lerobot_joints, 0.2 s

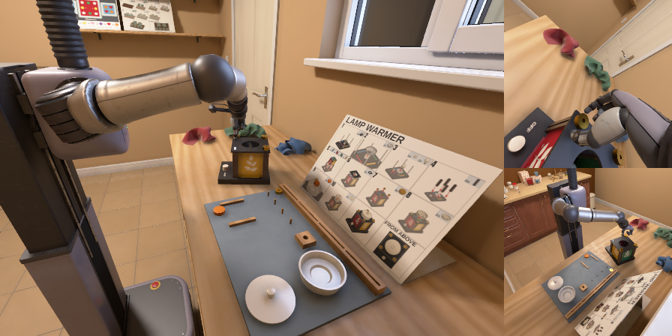R joints 107 21 68 94 -77 -37 3, 491 110 149, -1 -1 -100, 41 91 -1, 23, tips 13 15 104, 13 64 105, 6 36 62, -9 34 55. Torso joints 820. Base. Camera 232 -715 458, 33 82 -47, 93 -36 2
{"j1.pos": 106.8, "j2.pos": 20.8, "j3.pos": 68.2, "j4.pos": 94.2, "j5.pos": -76.8, "j6.pos": -37.5, "j7.pos": 3.3, "grip.pos": 28, "thumb_x.pos": 12.7, "thumb_y.pos": 14.6, "thumb_z.pos": 104.4, "index_x.pos": 12.6, "index_y.pos": 64.0, "index_z.pos": 105.0, "middle_x.pos": 5.6, "middle_y.pos": 36.2, "middle_z.pos": 62.4, "ring_x.pos": -8.5, "ring_y.pos": 33.6, "ring_z.pos": 55.3, "t1.pos": 819.9, "forward.pos": 0.0, "left.pos": 0.0, "turn_left.pos": 0.0}

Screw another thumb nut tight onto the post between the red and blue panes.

{"j1.pos": 98.3, "j2.pos": 21.4, "j3.pos": 77.6, "j4.pos": 87.0, "j5.pos": -66.0, "j6.pos": -46.9, "j7.pos": -26.2, "grip.pos": 28, "thumb_x.pos": 13.2, "thumb_y.pos": 14.5, "thumb_z.pos": 104.6, "index_x.pos": 12.8, "index_y.pos": 63.5, "index_z.pos": 104.9, "middle_x.pos": 5.6, "middle_y.pos": 36.3, "middle_z.pos": 61.9, "ring_x.pos": -8.6, "ring_y.pos": 33.6, "ring_z.pos": 55.4, "t1.pos": 821.2, "forward.pos": 0.0, "left.pos": 0.0, "turn_left.pos": 0.0}
